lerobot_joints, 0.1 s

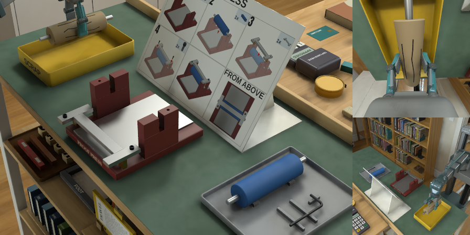R joints -12 103 121 121 0 -103 -165, 722 140 100, 1 0 -100, -5 -100 0, 48. Torso joints 541. Base. Camera 70 -1090 832, 50 62 -60, 78 -62 0
{"j1.pos": -11.9, "j2.pos": 102.8, "j3.pos": 121.3, "j4.pos": 121.3, "j5.pos": -0.3, "j6.pos": -102.5, "j7.pos": -165.5, "grip.pos": 50, "t1.pos": 541.3, "forward.pos": 0.0, "left.pos": 0.0, "turn_left.pos": 0.0}

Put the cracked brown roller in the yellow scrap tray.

{"j1.pos": -12.6, "j2.pos": 102.6, "j3.pos": 123.7, "j4.pos": 123.7, "j5.pos": 0.3, "j6.pos": -102.5, "j7.pos": -167.2, "grip.pos": 40, "t1.pos": 541.5, "forward.pos": 0.1, "left.pos": 0.0, "turn_left.pos": 0.0}
